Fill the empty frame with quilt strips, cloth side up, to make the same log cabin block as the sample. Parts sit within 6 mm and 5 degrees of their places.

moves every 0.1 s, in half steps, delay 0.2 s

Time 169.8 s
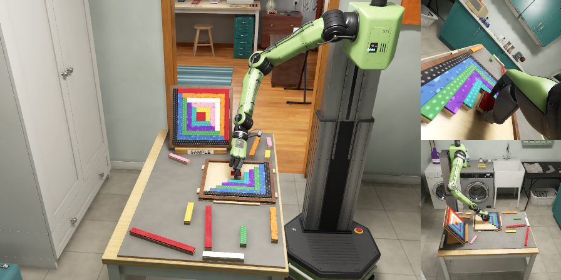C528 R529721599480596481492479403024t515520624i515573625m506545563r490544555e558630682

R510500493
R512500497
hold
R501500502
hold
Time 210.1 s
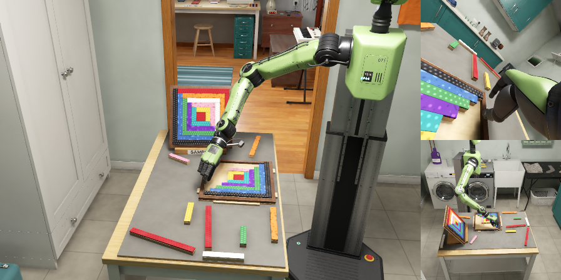C528 R497716580472594479464470412016t515525624i515569625m507543574r490540566e547637665

hold
hold
hold
hold
hold
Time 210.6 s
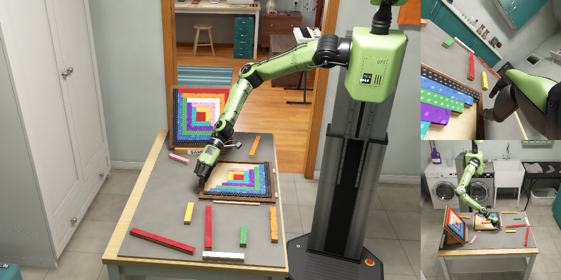C528 R495716578472594480462470413016t515525624i515569625m507543574r490540566e547637662

hold
hold
R484494523509498503500 B500500500
R463488546519498507500
R445488570530500509500
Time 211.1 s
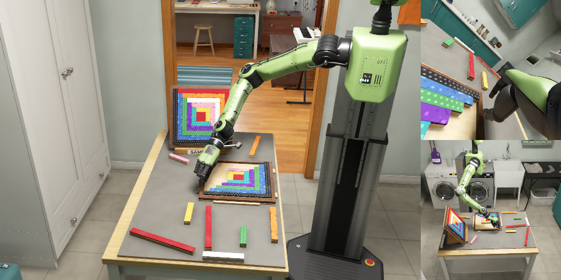C528 R495716578472594480462470413016t515525624i515569625m507543574r490540566e547637663

R435490591535502510500
R433494602536508507500
R438500606533514507500
R445504608529516507500
R451506611525518505500
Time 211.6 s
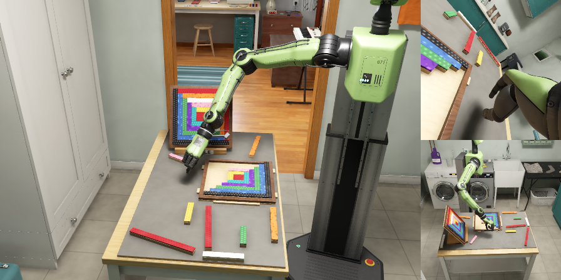C528 R480713600465594506462491408016t515525624i515569625m507543574r490540566e538619660

R462508614522522505500
R472510607517522503500
R482508581511516502500
R493504555507512503500
R499502527
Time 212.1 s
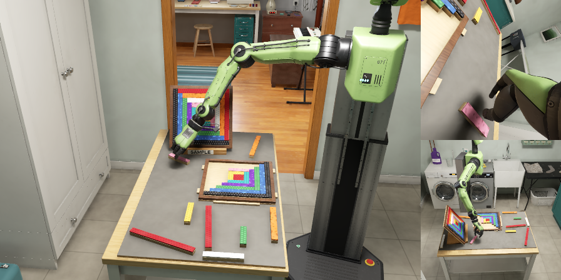C528 R468715631465588532446509416016t515525624i515569625m507543574r490540566e537614659

hold
R499500498502500499500
hold
hold
R504512502492500503500
